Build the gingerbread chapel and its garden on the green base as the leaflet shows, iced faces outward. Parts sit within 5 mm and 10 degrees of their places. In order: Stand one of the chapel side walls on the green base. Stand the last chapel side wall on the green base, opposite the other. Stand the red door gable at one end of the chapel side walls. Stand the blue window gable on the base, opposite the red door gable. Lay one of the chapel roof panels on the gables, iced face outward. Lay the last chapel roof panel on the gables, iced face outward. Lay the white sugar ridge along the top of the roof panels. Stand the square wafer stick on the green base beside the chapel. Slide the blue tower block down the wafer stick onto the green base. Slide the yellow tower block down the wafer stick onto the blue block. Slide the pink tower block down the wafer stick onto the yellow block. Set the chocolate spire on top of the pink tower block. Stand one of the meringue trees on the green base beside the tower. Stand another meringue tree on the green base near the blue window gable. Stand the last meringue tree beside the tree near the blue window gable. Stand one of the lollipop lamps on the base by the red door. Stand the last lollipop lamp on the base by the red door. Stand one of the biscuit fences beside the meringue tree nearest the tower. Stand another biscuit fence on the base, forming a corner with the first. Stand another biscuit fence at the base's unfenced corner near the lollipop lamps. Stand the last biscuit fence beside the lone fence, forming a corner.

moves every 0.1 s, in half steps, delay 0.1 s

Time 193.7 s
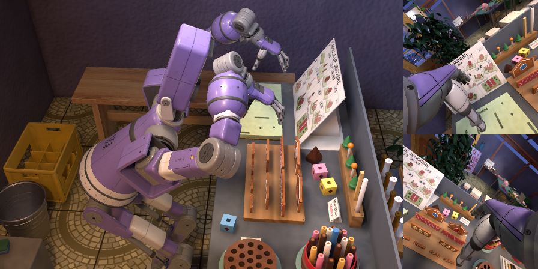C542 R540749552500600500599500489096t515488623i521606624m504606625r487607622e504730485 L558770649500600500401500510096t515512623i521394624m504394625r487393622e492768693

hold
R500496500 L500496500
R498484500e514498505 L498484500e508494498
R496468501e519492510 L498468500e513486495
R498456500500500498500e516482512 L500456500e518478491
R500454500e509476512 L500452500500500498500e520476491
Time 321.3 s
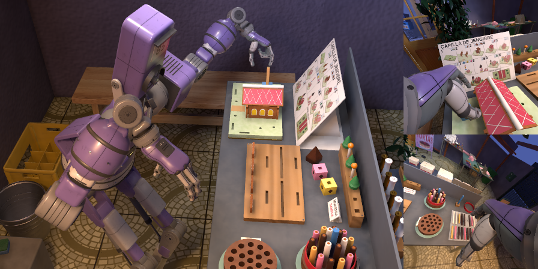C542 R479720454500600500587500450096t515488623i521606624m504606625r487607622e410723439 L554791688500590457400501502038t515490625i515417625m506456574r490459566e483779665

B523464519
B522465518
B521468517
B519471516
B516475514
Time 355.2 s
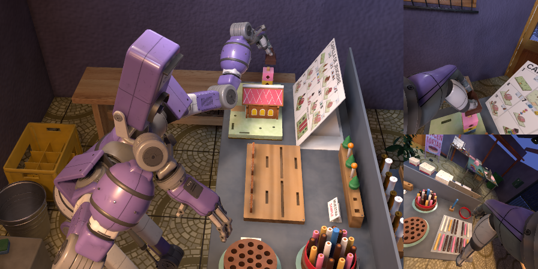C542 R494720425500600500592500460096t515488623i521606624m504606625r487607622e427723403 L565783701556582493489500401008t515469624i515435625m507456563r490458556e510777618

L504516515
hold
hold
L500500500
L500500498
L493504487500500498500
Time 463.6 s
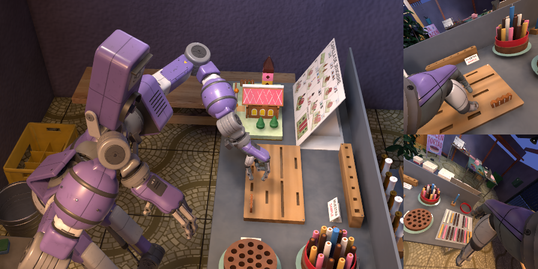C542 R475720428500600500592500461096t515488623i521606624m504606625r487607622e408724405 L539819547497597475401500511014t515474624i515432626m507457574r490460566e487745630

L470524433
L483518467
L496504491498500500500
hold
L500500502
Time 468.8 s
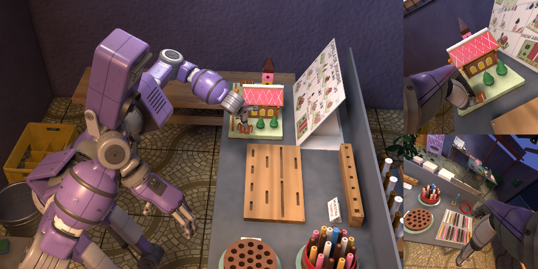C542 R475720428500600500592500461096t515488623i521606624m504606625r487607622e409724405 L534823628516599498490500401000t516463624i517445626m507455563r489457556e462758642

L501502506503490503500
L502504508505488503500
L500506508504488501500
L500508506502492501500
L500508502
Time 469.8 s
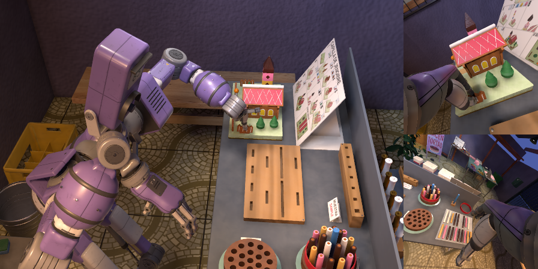C542 R475720428500600500592500461096t515488623i521606624m504606625r487607622e409724405 L534826630519598502499503400000t516463624i517445626m507455563r489457556e465757641

L496510501498500492500
L496506501
L498502500
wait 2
L500500500t501495499i500506498
L500498500t500499500i500501500
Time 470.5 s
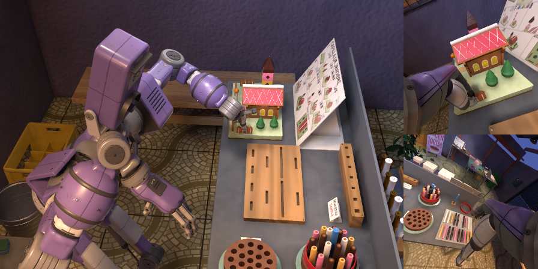C542 R475720428500600500592500461096t515488623i521606624m504606625r487607622e409724405 L534828630523597501500502400000t516464624i517446626m507455563r489457556e462758642

Lt500501500i500499500
Lt500501500i500498500
Lt500502500
Lt501503500i500497500
Lt500508500i499490500m500501504r500501504
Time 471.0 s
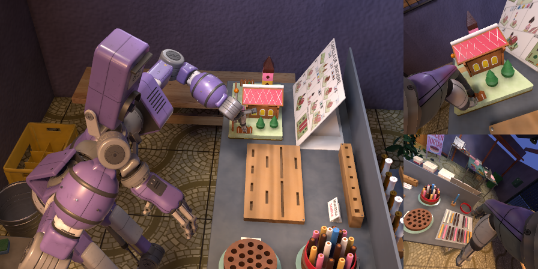C542 R475720428500600500592500461096t515488623i521606624m504606625r487607622e409724405 L533827630523597501500502400002t516466624i517443626m507455563r489457556e462758642

Lt500508500i499490500r500501505
Lt499505500m500501508r501501505
Li499497499m500500505r501501505
Lm499499504r500501505
L500498500m499500502r500501504
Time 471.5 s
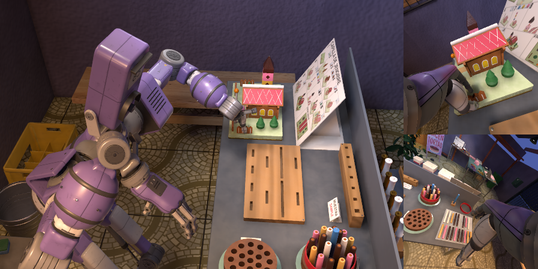C542 R475720428500600500592500461096t515488623i521606624m504606625r487607622e409724405 L534827630523597501500502400014t516474624i516433626m507456570r490459562e462758642

L496484501m500500502
L492466500m500500502
L489454499m500500502
L489444499t500503500i500497500
L492430500t500509500i500491500
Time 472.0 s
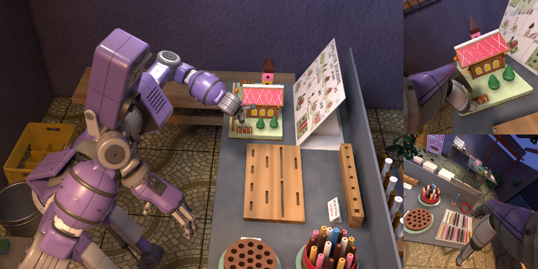C542 R475720428500600500592500461096t515488623i521606624m504606625r487607622e409724405 L532821630523597501500501400014t516474624i515433625m506456573r490460566e458760643

L498422499t500512500i500489500e494498501
L504428499e502492501
L506442500502500500500
L506466500
hold
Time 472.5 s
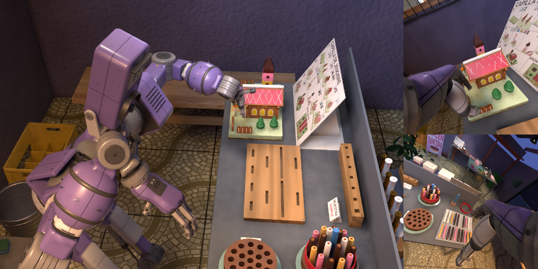C542 R475720428500600500592500461096t515488623i521606624m504606625r487607622e409724405 L532803630524597502500502400032t515485624i515421625m506456574r490460566e456761643

hold
L500500500
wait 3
L500500498
hold
hold
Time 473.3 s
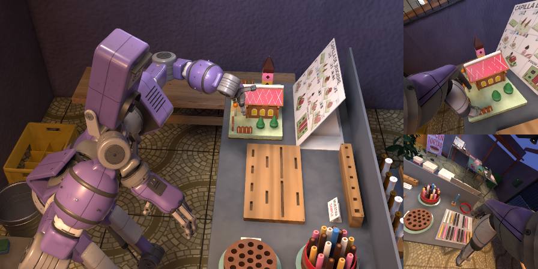C542 R475720428500600500592500461096t515488623i521606624m504606625r487607622e409724405 L532801629524597502500502400032t515486624i515421625m506456574r490460566e457761643

hold
hold
hold
hold
hold
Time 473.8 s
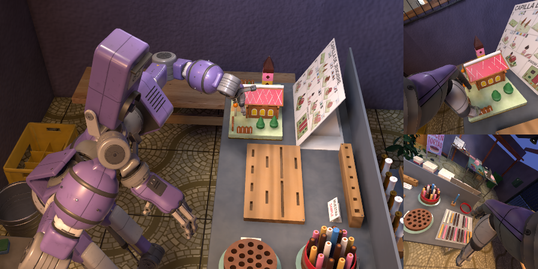C542 R475720428500600500592500461096t515488623i521606624m504606625r487607622e409724405 L532801629524597502500502400032t515486624i515421625m506456574r490460566e457761643

hold
hold
hold
hold
hold
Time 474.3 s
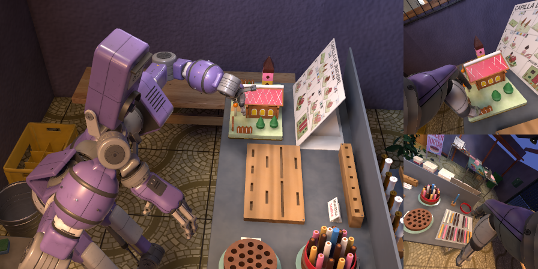C542 R475720428500600500592500461096t515488623i521606624m504606625r487607622e409724405 L532801629524597502500502400032t515486624i515421625m506456574r490460566e457761643

done
